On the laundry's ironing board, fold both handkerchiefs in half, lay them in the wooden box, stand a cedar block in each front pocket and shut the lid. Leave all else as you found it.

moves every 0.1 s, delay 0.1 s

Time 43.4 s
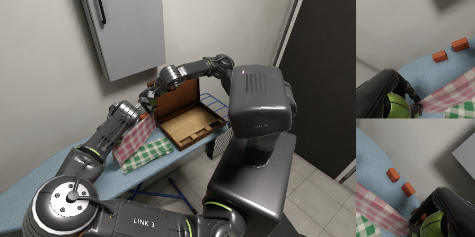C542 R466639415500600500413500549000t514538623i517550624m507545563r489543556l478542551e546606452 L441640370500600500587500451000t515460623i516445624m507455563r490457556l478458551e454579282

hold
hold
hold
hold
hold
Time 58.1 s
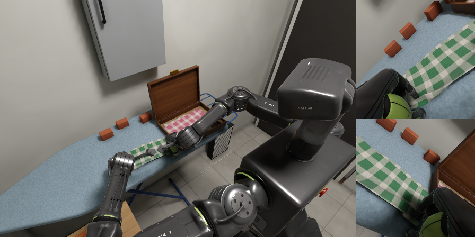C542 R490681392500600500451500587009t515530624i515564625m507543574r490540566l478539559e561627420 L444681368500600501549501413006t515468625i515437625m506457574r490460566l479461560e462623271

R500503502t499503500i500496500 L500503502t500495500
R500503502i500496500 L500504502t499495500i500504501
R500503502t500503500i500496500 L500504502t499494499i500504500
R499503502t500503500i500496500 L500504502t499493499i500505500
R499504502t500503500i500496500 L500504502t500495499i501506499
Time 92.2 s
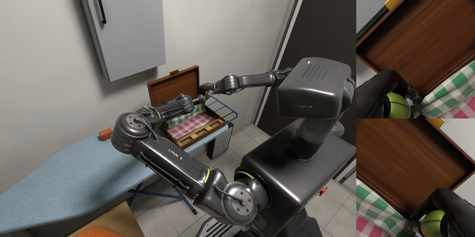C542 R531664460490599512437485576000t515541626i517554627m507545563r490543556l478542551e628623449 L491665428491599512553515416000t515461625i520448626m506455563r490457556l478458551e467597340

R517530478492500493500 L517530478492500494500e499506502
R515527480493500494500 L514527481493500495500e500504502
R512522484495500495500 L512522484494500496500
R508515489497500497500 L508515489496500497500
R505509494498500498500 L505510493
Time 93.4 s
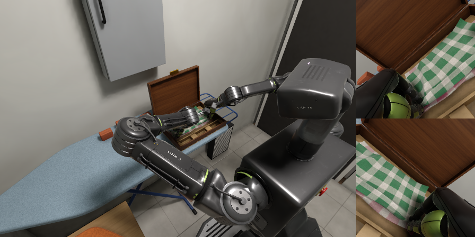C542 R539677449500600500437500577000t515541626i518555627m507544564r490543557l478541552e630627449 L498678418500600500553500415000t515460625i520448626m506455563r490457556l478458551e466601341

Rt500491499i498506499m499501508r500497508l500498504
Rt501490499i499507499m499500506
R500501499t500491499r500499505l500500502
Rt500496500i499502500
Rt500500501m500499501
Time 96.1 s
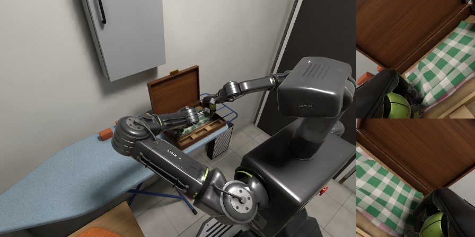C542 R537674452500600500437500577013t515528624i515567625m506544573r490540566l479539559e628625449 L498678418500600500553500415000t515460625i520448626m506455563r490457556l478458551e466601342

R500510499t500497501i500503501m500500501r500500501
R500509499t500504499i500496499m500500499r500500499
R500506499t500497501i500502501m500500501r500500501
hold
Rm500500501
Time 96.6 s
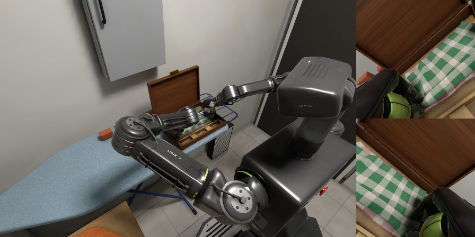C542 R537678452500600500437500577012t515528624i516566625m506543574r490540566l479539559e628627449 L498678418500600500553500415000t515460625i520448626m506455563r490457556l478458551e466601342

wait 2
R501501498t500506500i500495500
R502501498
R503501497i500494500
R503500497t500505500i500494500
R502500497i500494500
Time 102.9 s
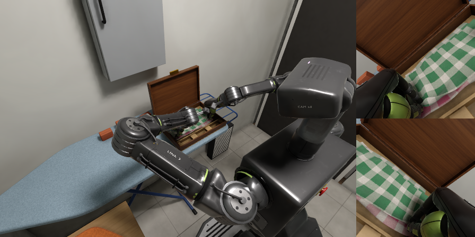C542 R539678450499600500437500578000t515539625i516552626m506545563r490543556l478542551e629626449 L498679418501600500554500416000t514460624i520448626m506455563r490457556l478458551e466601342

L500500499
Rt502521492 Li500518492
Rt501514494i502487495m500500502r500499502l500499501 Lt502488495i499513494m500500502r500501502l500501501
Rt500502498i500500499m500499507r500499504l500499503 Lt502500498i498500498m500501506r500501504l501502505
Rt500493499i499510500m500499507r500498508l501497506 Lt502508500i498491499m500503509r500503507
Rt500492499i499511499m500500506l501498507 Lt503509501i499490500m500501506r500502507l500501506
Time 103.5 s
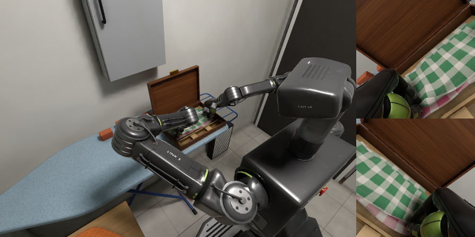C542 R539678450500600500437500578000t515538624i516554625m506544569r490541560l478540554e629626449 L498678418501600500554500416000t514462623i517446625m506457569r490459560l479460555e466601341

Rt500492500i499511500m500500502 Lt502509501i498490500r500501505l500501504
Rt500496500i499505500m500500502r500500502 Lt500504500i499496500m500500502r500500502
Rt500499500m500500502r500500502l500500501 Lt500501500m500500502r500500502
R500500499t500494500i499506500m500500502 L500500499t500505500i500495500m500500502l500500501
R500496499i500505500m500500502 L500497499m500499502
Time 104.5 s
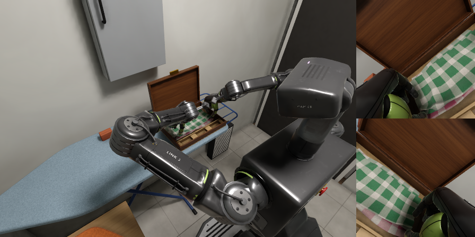C542 R540667451500600500439500579012t515528624i515565625m507544574r490540566l479539559e631621449 L496668418501600501556500417022t515479624i515427625m507456575r490460566l478461560e466597337

R525474517500503500500t500504499i500496499r500500499 L467481496502494497500t500505500e494494476
R532477522500502500500t500500501i500499501r500499500 L458487496504494495500
R536481524t500504499i500497499r500500499 L454493496505494495500
R537482525t500498501i500502501r500500501 L454495499505495495500
R538483526i500501500 L459498506504496496500
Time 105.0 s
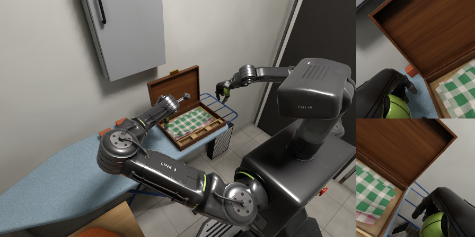C542 R557655462500600500442500581007t515532624i516563625m507544574r490540565l479539559e648618444 L474661418508599507564500424029t515484624i515422625m507456575r490460566l478461560e460599324

R539484527 L465500514503497497500e499505504
R539487528t500499500 L473503524
R539487528 L479505531
R538488526 L483506533
R535489523 L485505531
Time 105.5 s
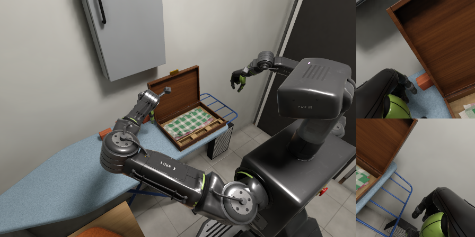C542 R579647476500600499442500581010t515529624i516564625m507544574r490540566l479539559e665619437 L460662433511599510566500425029t515484624i515422625m507456575r490460566l478461560e461603333

R527491517 L488504523
R517494510 L492502515
R508498504 L496501506e504499509
hold
hold
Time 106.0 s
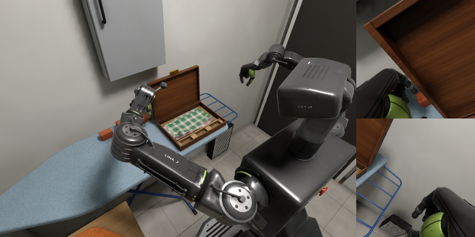C542 R587644482500600499441500581010t515529624i516564625m507544574r490540566l479539559e669620434 L456664440511599510567500425029t515484624i515422625m507456575r490460566l478461560e464605340

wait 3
R499500498
hold
hold
L500501499
hold
hold
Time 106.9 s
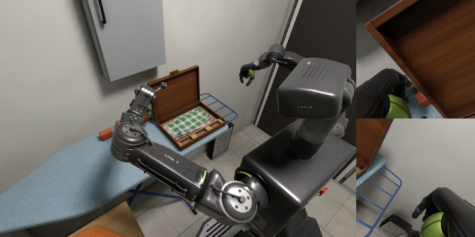C542 R587644481500600499442501581010t515529624i516564625m507544574r490540566l479539559e669620434 L456664440511599510567500425029t515484624i515422625m507456575r490460566l478461560e464605340

L497504504502499501500
L493508509504498502500
L489514514505497503500
L488517515504496502500
L492519512500497499500
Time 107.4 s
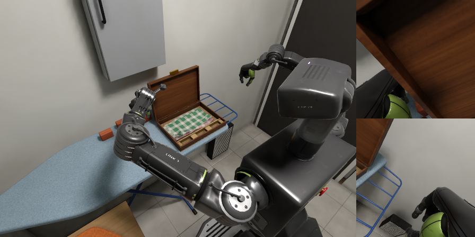C542 R587644482500600499442501581010t515529624i516564625m507544574r490540566l479539559e669620434 L453669447508598516569506428029t515484624i515422625m507456575r490460566l478461560e465609345

L497518507497499497500
L500513503497500497500
L500508500498500497500
L500504499
hold
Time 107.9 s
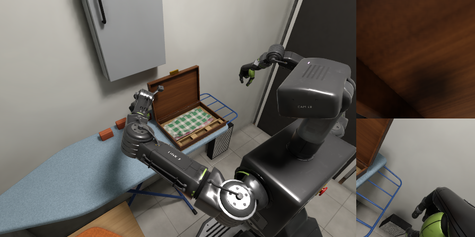C542 R587644481500600499442501581010t515529624i516564625m507544574r490540566l479539559e669620434 L452675449512599512570500429029t515484624i515422625m507456575r490460566l478461560e467614349

L500501498
Lt500493500i500505500
Lt500487500i500511500
Lt500487500i500511500
Lt500489500i500511500
Lt500499499i500501500
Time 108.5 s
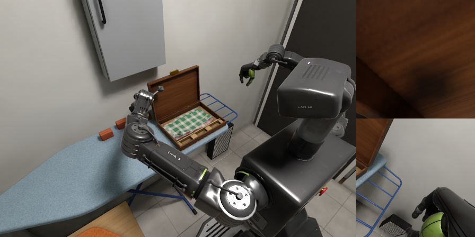C542 R587644482500600499442501581010t515529624i516564625m507544574r490540566l479539559e669620434 L452675449512599512570500429014t515473625i515431626m507456575r490460566l478461560e467614349

Lt501493497i501507498m500500498r500500498l501500498
Lt501486495i502513496m500500497r500500497
Lt501485496i502514496m500500497r500500497l501500497
Lt501484496i502516496m500500497r500500497l501500497
Lm500500497r500500497
Lm500500497r500500497l500500498
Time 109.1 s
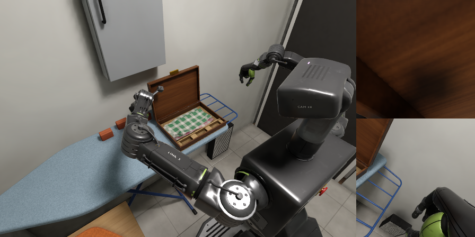C542 R587644482500600499442501581010t515529624i516564625m507544574r490540566l479539559e669620434 L452675449512599512570500429013t515472624i515432625m507456571r490460562l479461556e467614349

Lm500500497r500500497l500500498
hold
L500500498m500500497r500499497l500499498
L500499496
L499497492501500501500m500500497l500499498
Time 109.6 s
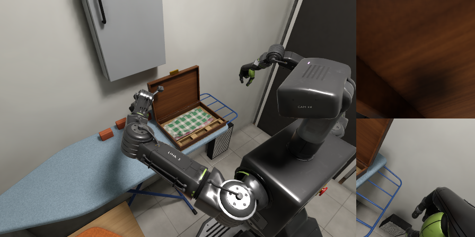C542 R587644482500600499442501581010t515529624i516564625m507544574r490540566l479539559e669620434 L452675448512599512570500429013t515472624i515433625m507456566r491460558l479460553e467614349

L498494485502501502500m500500497r499499499l500499499e494488485
L499491478502501503500
L504488472
L512486467m500499499r500499499l500499499
L521484463
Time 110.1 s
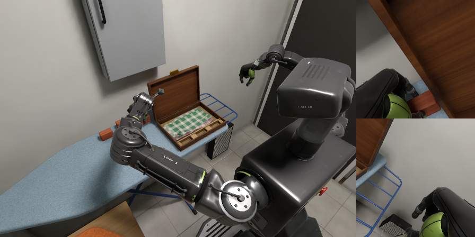C542 R587644481500600499442501581010t515529624i516564625m507544574r490540566l479539559e669620434 L453669437509599514570504428013t515472624i515433625m507456563r490459557l478459552e462607336

L528483462499500498500
L533484465498500498500e498483473
L536486471498500498500e501483481
L542491483498501498500e503487494
L547495495499502499500e506489508
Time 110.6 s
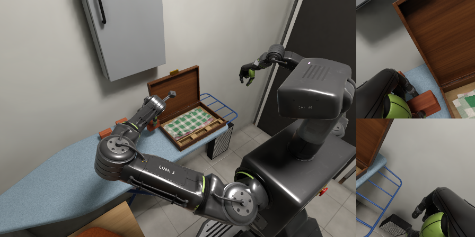C542 R587644481500600499442500581010t515529624i516564625m507544574r490540566l479539559e669620434 L471661420511599512569501428013t515472624i515433625m507455562r490458556l478458551e460600323

Re500496500 L551498505499503499500e509488519
L553500510499504500500e512489528
L553500511500504500500e514489530
L553501511500503500500e517490532
L552500511500503500500e519491533
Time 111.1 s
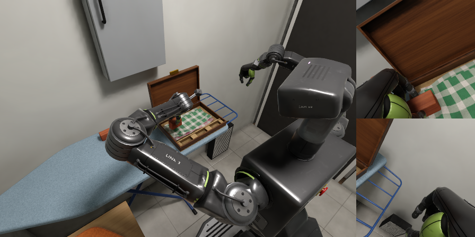C542 R587644482500600499442501581010t515529624i516564625m507544574r490540566l479539559e669619434 L499660424512599511565500424013t515472624i515433625m507455562r490458556l478458551e467594337

L553500511500504499500e521492533
L552501510500504499500e524492533
L552501510500504500500
L550502511500503500500
L548503511500502500500
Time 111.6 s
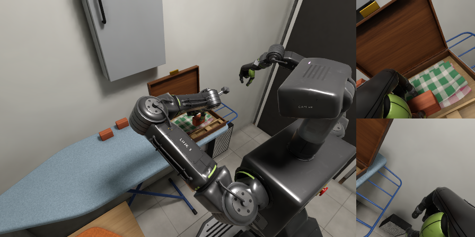C542 R587644482500600499442501581010t515529624i516564625m507544574r490540566l479539559e669619434 L528661429513599509560500420013t515472624i515433625m507455562r490458556l478458551e481591355

L542505510501502500500e529499528
L536507510e526500523
L526506507e520501517
L516504504
L507502501
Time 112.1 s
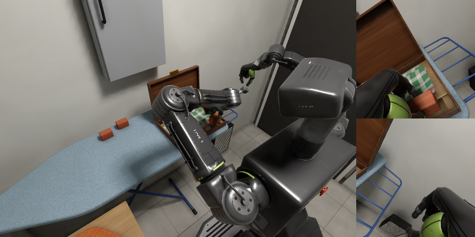C542 R587644482500600499442501581010t515529624i516564625m507544574r490540566l479539559e669619434 L545663434513599510559500419013t515472624i515433625m507455562r490458556l478458551e493592366

hold
hold
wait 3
L499504500
L498508501500500499500
L499509500
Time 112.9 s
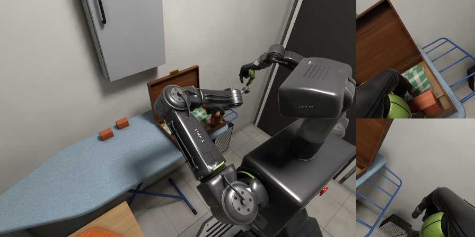C542 R587644481500600499442501581010t515529624i516564625m507544574r490540566l479539559e669619434 L545664434513599510558500419013t515472624i515433625m507455562r490458556l478458551e493593367

L500508499
L501507497501500500500
L502505496
L501505496
L500506498
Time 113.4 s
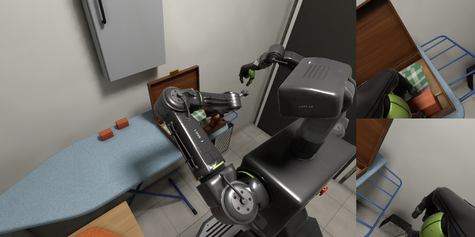C542 R587644482500600499442501581010t515529624i516564625m507544574r490540566l479539559e669619434 L546668434514598510559500419013t515472624i515433625m507455562r490458556l478458551e493595368

L500508499
L500508499
L499507500
L498507500
L498507500
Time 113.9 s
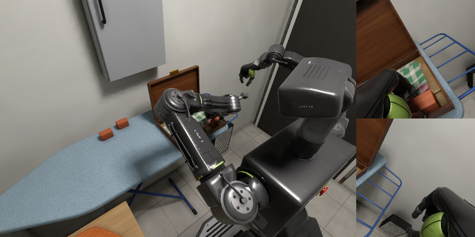C542 R587644482500600499442501581010t515529624i516564625m507544574r490540566l479539559e669619434 L546671434514598510559500419013t515472624i515433625m507455562r490458556l478458551e493597369

L499506500
L499504499
hold
hold
Lt501488497i502512496r500499500
Lt500496499i500504499
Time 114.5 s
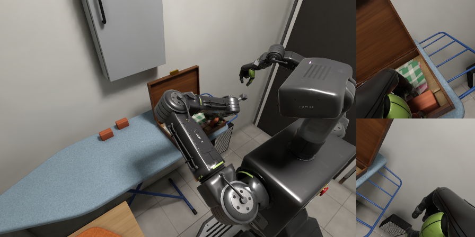C542 R587644481500600499442501581010t515529624i516564625m507544574r490540566l479539559e669619434 L546673434514598510559500419013t515472624i515433625m507455562r490458556l478458551e493598369

Lt500501500i500499500r500501500
Lt500503500i500497500r500501500
Lt500504500i500496500
Lt500504500
Li500499500
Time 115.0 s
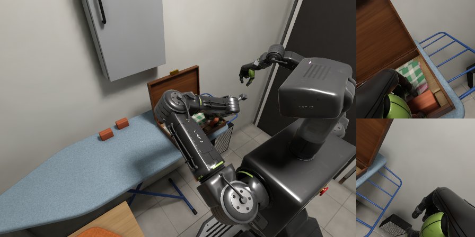C542 R587644482500600499442501581010t515529624i516564625m507544574r490540566l479539559e669619434 L545673434514598510559500419018t516474624i515429625m507455562r490458556l478458551e493598369

Lt499504500
L500501498t499510501i500495500m500501502r500500502l500501501
L500497498t499511501m500501507r500500504l500501504e504493499
L499491498t499511501m500501509r500501503l500501503
L494483496t500503500m500501507r500501506l501501505
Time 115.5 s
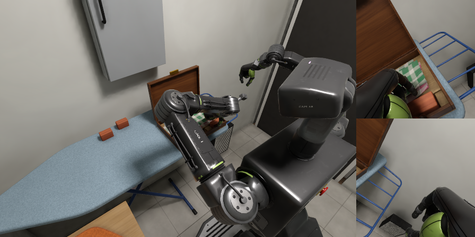C542 R587644482500600499442501581010t515529624i516564625m507544574r490540566l479539559e669619434 L545672434514598510559500419029t515484624i515424625m507456567r490459559l478459553e493596369

L485477494t500499500m499500505
L471478491r500500504l500500503
L460482487499500501500t500498500m500500502r500500502l500500502
L453489485498500502500r500500502e473492469
L450495484498500502500e475495468
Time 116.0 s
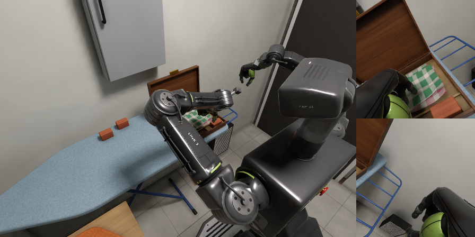C542 R587644481500600499442501581010t515529624i516564625m507544574r490540566l479539559e669619434 L531662431513599510559500419030t515484624i515423625m506457574r490460565l478460558e481592356

L449498484498500503500l500500501e475499467
L449501483497501503500e476502466
L447500484497501503500e478503466
L447501484498500503500l501501501e480504466
L448501483498500503500e483505467
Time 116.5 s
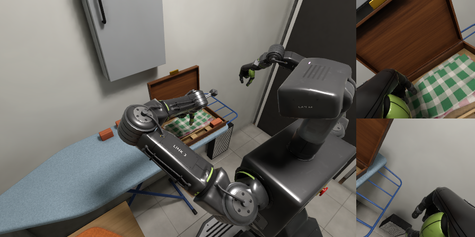C542 R587644481500600499442501581010t515529624i516564625m507544574r490540566l479539559e669619434 L503661424508600505558500418029t515484624i515423625m506457574r490460566l478460559e468593338

L448501483498500503500e485506468
L448501484498500503500e488506471
L448500484498501503500e490506472
L448501485498501503500e491508475
L449501489498500503500e493508481
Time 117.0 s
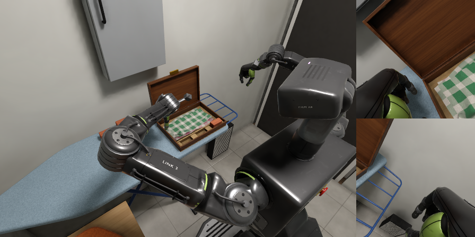C542 R587644481500600499442501581010t515529624i516564625m507544574r490540566l479539559e669619434 L474661417502600502557500418029t515484624i515423625m506457574r490460566l479461560e461597322

L449503497498500502500e496507492
L450504507
L451504515
L452504521500500501500
L455505523
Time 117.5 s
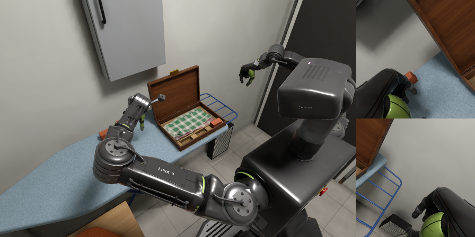C542 R587644481500600499442501581010t515529624i516564625m507544574r490540566l479539559e669619434 L446662421500600500557500418029t515484624i515423625m506457574r490460566l479461560e459603325

L458505521
L469503516e505509524
L480502510e505505518
L491501504
hold
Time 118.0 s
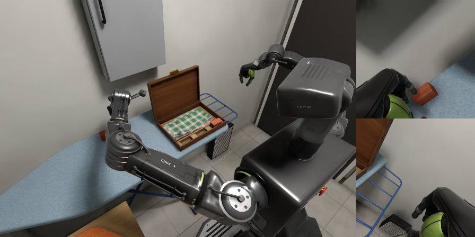C542 R587644481500600499442501581010t515529624i516564625m507544574r490540566l479539559e669619434 L429664430500600500557500418029t515484624i515423625m506457574r490460566l479461560e461608336

hold
hold
L496503505
L492507511500499500500
L489512516
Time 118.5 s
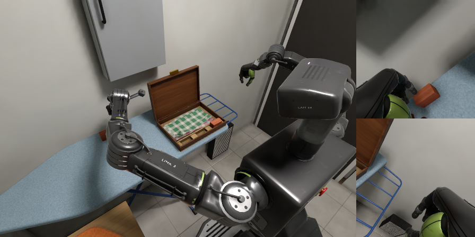C542 R587644481500600500442500581010t515529624i516564625m507544574r490540566l479539559e669619434 L428665432499600500557500418029t515484624i515423625m506457574r490460566l479461560e462610339

L488515518500499500500
L492517513
L496518505501499500500
L498514500
L499509498
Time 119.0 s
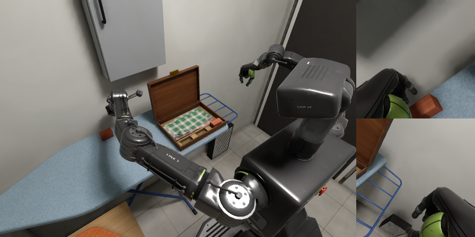C542 R587644482500600499442501581010t515529624i516564625m507544574r490540566l479539559e669619434 L424673439500600500558500419029t515484624i515423625m506457574r490460566l479461560e466618348

L500504498
hold
hold
Lt500494500i500506500
Lt500488500i500512500
